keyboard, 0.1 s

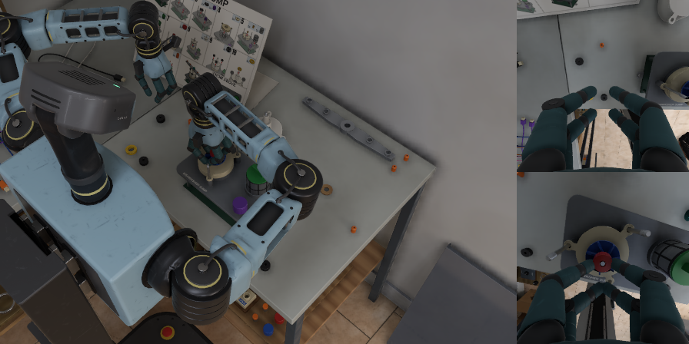R -120 1084 843, 1 100 -1, 89 -1 -45, 17, tips 17 -17 129, 19 17 130, -19 5 127, -19 -5 127. L -257 1027 1009, 0 100 0, 73 0 -68, 16, tips 19 16 131, 19 -16 131, -19 -16 131, -19 16 131. Base. Camera 1230, 0 81 59, 100 0 0

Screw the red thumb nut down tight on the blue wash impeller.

R> w1 e4 x15
